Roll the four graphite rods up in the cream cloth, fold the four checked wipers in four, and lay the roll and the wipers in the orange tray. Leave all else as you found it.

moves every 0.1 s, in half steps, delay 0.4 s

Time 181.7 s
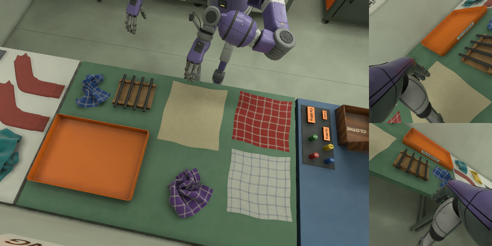C568 R439704473500600500454500411096t515488623i521606624m504606625r487607622e452683565 L508688392500600500546500589096t515512623i521394624m504394625r487393622e592656395

hold
B503499505
B512496519
B524493538
B534491554
B541490563
B542490564
B538491558
B529492546
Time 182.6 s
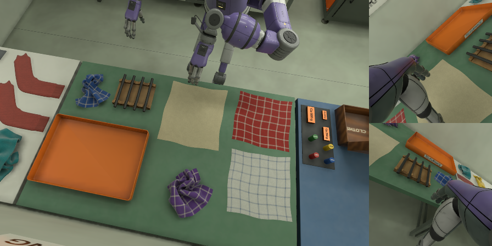C568 R437704452500600500465500406096t515488623i521606624m504606625r487607622e441683548 L515688379500600500535500594096t515512623i521394624m504394625r487393622e597656393

B518495531
hold
hold
hold
hold
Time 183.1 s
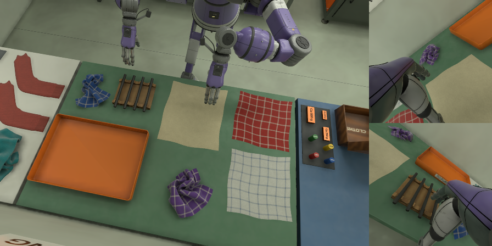C568 R438704419500600501482501402096t515488623i521606624m504606625r487607622e425683512 L528689361500600501519499598096t515512623i521394624m504394625r487393622e607656389

hold
hold
hold
R502500497500494500500t500501500i500499500m500499500r500499500 L506500502t500499500i500501500m500501500r500501500
R504500488500488500500t500506501i500494501m500493500r500493500 L512500504500502500500t500494501i500506501m500507500r500507500
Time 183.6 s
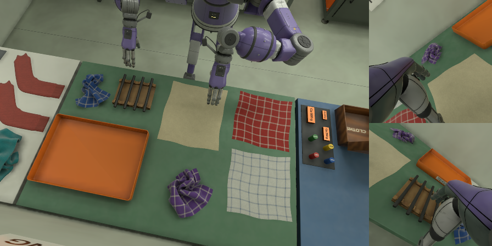C568 R439704421500600500481500402096t515488623i521606624m504606625r487607622e425683512 L528688362500600500519500598096t515512623i521394624m504394625r487393622e607656389

R507500480500482500500t500512501i500489501m500488500r500488500 L517500507500504500500t500489501i500511501m500512500r500512500
R510500475500476500500t500515501i500486501m500488500r500488500 L523500509500506500500t500485501i500514501m500512500r500512500
R511502471500468500500t500513500i500488500m500488500r500488500 L531502512500508500500t500487500i500512500m500512500r500512500
R514504466500462500500t500512500i500489500m500488500r500488500 L537502514500510500500t500488500i500511500m500512500r500512500
R514504463500462500500t500513500i500489500m500488500r500488500 L540502516500510500500t500487500i500511500m500512500r500512500
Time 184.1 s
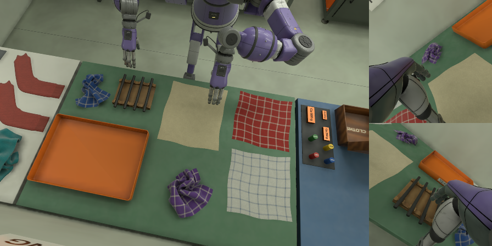C568 R440704418500600500491500400084t515497624i521596625m504597625r488597622e424681511 L531688363500600500521500598085t515503624i521404625m504403625r488403622e610656390

R514504463498460499500t500513500i500488500m500488500r500488500 L543500515500510500500t500494500i500510500m500511500r500511500
R512506465498460499500t500511500i500488500m500488500r500488500 L543502515500510500500t500496500i500505500m500505500r500505500
R513506468498460499500t500499500i500499500m500499500r500494500 L542502517501512498500t500497500i500503500m500504500r500503500
R513508468500460500500t501508499i500495499m500497499r500495500 L542502517500512500500t500501500m500501500
R513508468500460500500t500500499i500497500m500497500 L543502515500512500500t500495500i500505500m500503500
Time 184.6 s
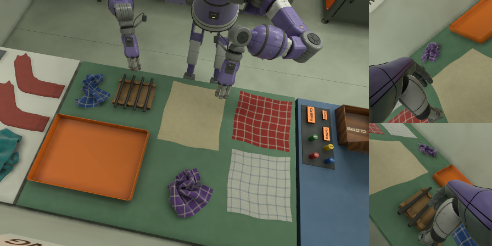C568 R443705410500600500521500402049t515515624i521579626m504580625r488580622e418673503 L539689366500600500528500596052t515486624i521420626m504420625r488419622e621657395

R513510468500460500500t500504500m500495500 L545504517500512500500t500499500i500501500m500501500
R512510469498462499500m500500501r500499500 L543504518502512501500t500498500i500499500
R509510470498462499500t501514498i500493498m500498499e499398431 L543504518502512501500m500499500
R511512471500460500500t500501500i500499500m500498500e505424426 L546506518500514500500e548488550
R513516470500458500500t500504499i500497499m500497499 L546508518501514498500
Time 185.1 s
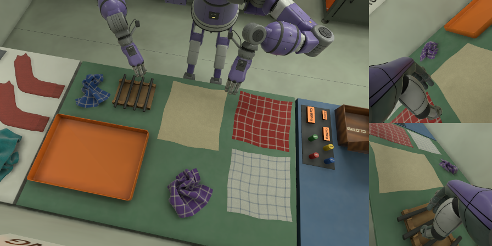C568 R446707401500600501555501417035t515521624i521571626m504572625r488571622e412654491 L551689371500600499539501592044t515483624i521426626m504424625r488422622e634657403

R512522469500460500500t499494501i500503501m500499500 L547512520500514500500
R511528471498460499500 L547518520500516500500
R511530474498460499500 L548520522500516500500
R510534475500460500500 L547524520502516501500
R510538475500460500500 L548526522502516501500
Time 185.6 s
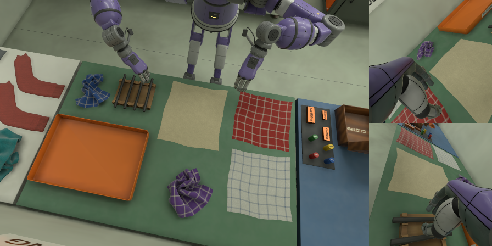C568 R449711393499600501581501441027t515527624i521568625m504570625r488571622e413636472 L562691376500600500549500587045t515483624i521423626m504423625r488422622e647655417

R510536478500464500500 L543524518500514500500
R508530481498472499500 L536520515500512500500
R506522487498478499500 L528516512501510498500
R503516492500484500500 L519512508501508498500
R501508496 L509506504
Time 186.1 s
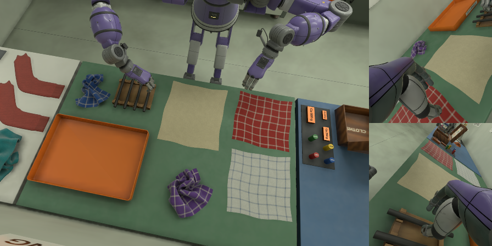C568 R452720387500600501596500473031t515524624i521570626m504570625r488571622e417639454 L575697381500600499561501579045t515483624i521423626m504423625r488422622e657653435

hold
R500500500
L500500500
R500502500
R500506500
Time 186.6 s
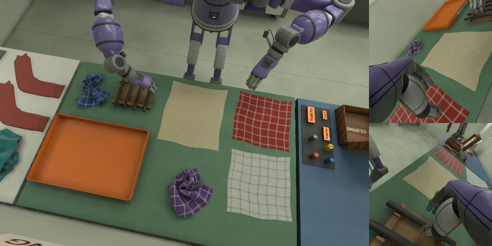C568 R453723385500600500599500484031t515524624i521570626m504570625r488571622e419641448 L579700383500600500566500575045t515483624i521423626m504423625r488422622e659651440

R500514500
R500522500
R498528499
R500530500
R500530500
R500524500499500502500
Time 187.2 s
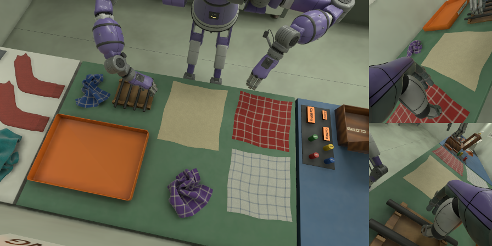C568 R453727385500600500599500484031t515524624i521570626m504570625r488571622e419642448 L579700383500600500566500575045t515483624i521423626m504423625r488422622e659651440

R500518500
R500510500
hold
hold
hold
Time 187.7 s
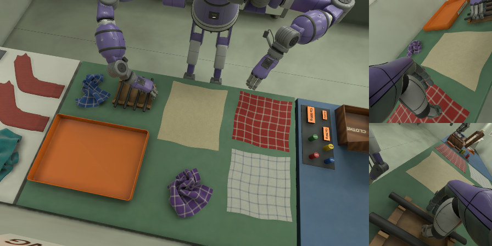C568 R453733385500600500599500484031t515524624i521570626m504570625r488571622e420645446 L579700383500600500566500575045t515483624i521423626m504423625r488422622e659651440

Rt500505500i500495500m500496500r500495500
hold
Ri500494500m500496500r500495500
Rt500504500i500494500m500496500r500495500
Rt500504500i500494500m500496500r500495500
Ri500494499m500496500r500495500
Rt500504500i500494499m500496500r500495500
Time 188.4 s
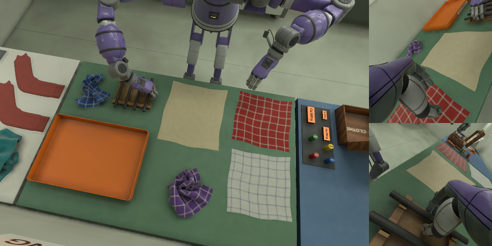C568 R453733385500600500599500484022t515528624i521565626m504566625r488566622e420646446 L579700383500600500566500575045t515483624i521423626m504423625r488422622e659651440

Rt500504500i500495500m500496500r500495500
Rt500499500i500501500m500496500r500494500
Rm500496501r500499500
Rm500496500
Rm500495500
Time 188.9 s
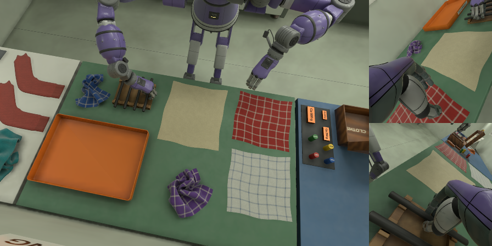C568 R453733385500600500599500484012t515532624i521558625m504561625r488559622e420646446 L579700383500600500566500575045t515483624i521423626m504423625r488422622e659651440

Rt500506499i500497500m500499499r500498499
Rt501512497i500494498m500498498
Rt501516495i499492497m500497497r500497499
Rt501514496m500495498
hold
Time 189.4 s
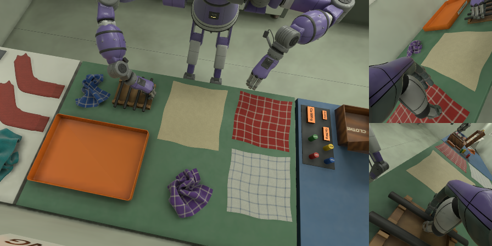C568 R453733385500600500599500484012t515530624i521559625m504556626r487558622e420646446 L579700383500600500566500575045t515483624i521423626m504423625r488422622e659651440

Ri500493498r501497499
Rm501495498
hold
hold
hold
Re494518508
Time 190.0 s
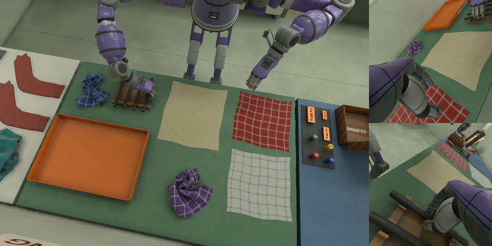C568 R453733385500600500599500484008t515533624i521557625m504557625r488557622e420646446 L579700383500600500566500575045t515483624i521423626m504423625r488422622e659651440

Re490530518
Re491528516
Re494528513
Re494528515
R499496502
R499488502
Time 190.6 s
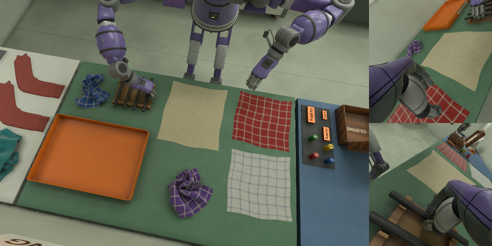C568 R453733385500600500599500484008t515533624i521557625m504557625r488557622e419650448 L579700383500600500566500575045t515483624i521423626m504423625r488422622e659651440

R500478500
R503468500500502500500e498474503
R506464499500506500500e498470503
R506468499500508500500
R508474499500512500500
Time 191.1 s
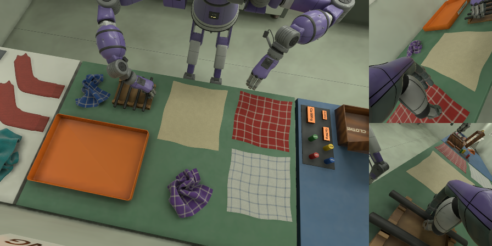C568 R453731385500600500599500484008t516533624i521557625m504556625r488556622e418653451 L579700383500600500566500575045t515483624i521423626m504423625r488422622e659651440

R516480499501516498500
R524482497501520498500
R529486496500524500500
R533486494499528502500
R539488493500532500500
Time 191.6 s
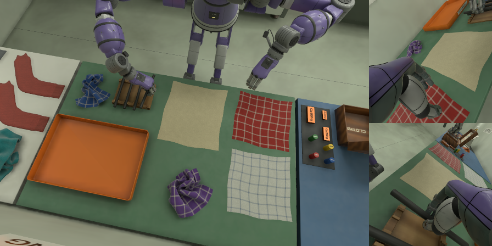C568 R456723384500600500596500473008t516533624i521557625m504556625r488556622e417647453 L579700383500600500566500575045t515483624i521423626m504423625r488422622e659651440

R545488492498536499500
R546490493498538499500
R549492493500538500500
R550494491500538500500e514460480
R549494493500538500500e521458470
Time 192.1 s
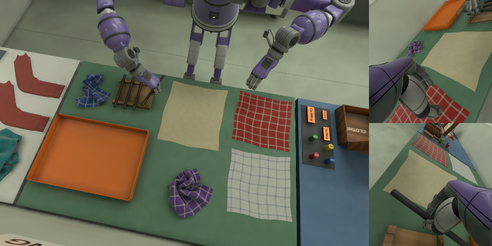C568 R464720383500600500587500451008t516533624i521557625m504556625r488556621e416643455 L579700383500600500566500575045t515483624i521423626m504423625r488422622e659651440

R548496494500536500500e527454465
R548496494501534498500e524470466
R545502495501534498500
R547498492498536499500
R550502491498538499500
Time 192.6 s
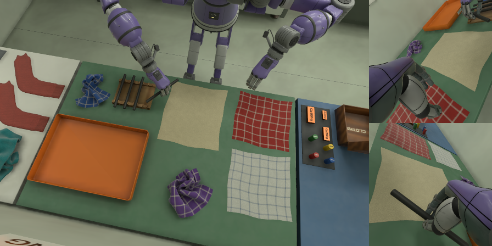C568 R478719381499600500564501423008t516533624i521557625m504556625r488556621e421632448 L579700383500600500566500575045t515483624i521423626m504423625r488422622e659651440

R552504488498538499500
R555508487500538500500t499514496m500497499
R558510490500538500500
R558512490498538499500
R558514490498538499500
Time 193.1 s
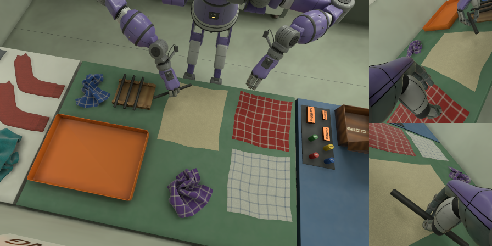C568 R489719379500600500539500408008t516533624i521557625m504556625r488556621e425637440 L579700383500600500566500575045t515483624i521423626m504423625r488422622e659651440

R556516490500536500500e557532440
R555518492499532502500e545572453
R543516494500526500500e526602477
R518512498500516500500e511580495
Re500532503
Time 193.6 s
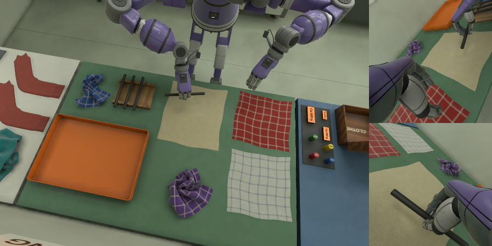C568 R504723376500600500507500400008t516534624i521557625m504557626r488556622e437644424 L579700383500600500566500575045t515483624i521423626m504423625r488422622e659651440

hold
hold
R500500500
R500500500
R500502500
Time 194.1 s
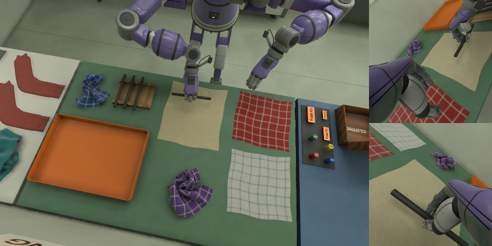C568 R510725375500600500494500400008t516534624i521557625m504557626r488556622e440659421 L579700383500600500566500575045t515483624i521423626m504423625r488422622e659651440

hold
R500504500
hold
R500504500
hold
R499504502
hold
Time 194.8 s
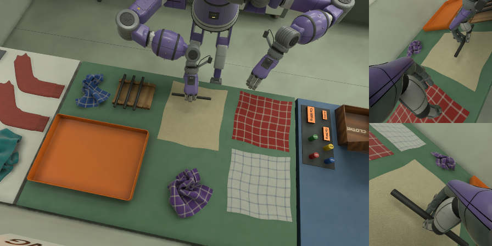C568 R510726375500600500494500400008t516534624i521557625m504557626r488556622e440659421 L579700383500600500566500575045t515483624i521423626m504423625r488422622e659651440

R497502500
R498502499
R500504500
R500504500
hold
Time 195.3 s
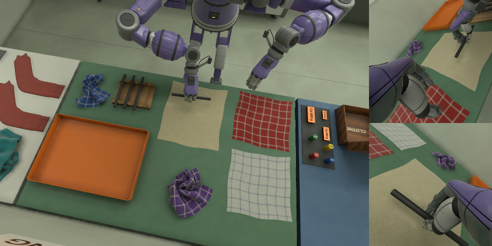C568 R510726376500600500494500400008t516534624i521557625m504557626r488556622e440659421 L579700383500600500566500575045t515483624i521423626m504423625r488422622e659651440

R500502500e501496498
R500504500e498494499
Re500498500
R499504502
hold
